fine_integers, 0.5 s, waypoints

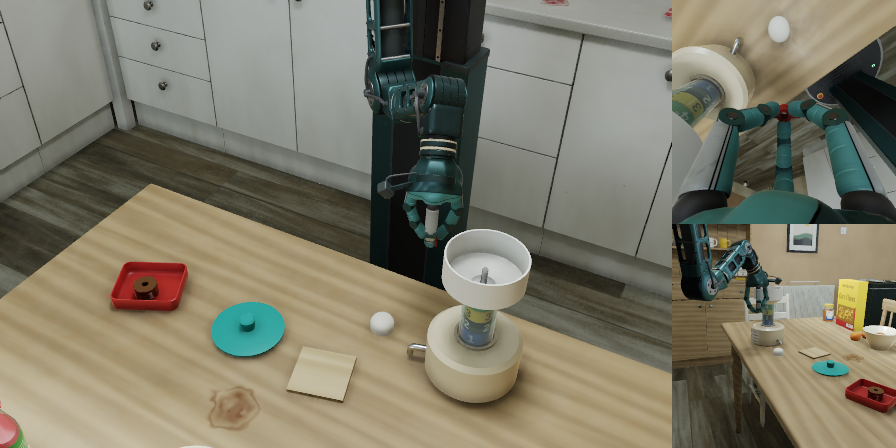R 327 248 190, 0 0 -100, -91 -42 0, 14, tips 0 -14 153, 13 7 152, -15 8 153. Camera 1231 670 1009, -64 -44 -63, -56 83 -1
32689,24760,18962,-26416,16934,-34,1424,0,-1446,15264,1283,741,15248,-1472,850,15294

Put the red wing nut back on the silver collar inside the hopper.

35638,30331,29453,-27233,15714,-23,26,0,-428,14783,44,47,14559,-101,17,14548
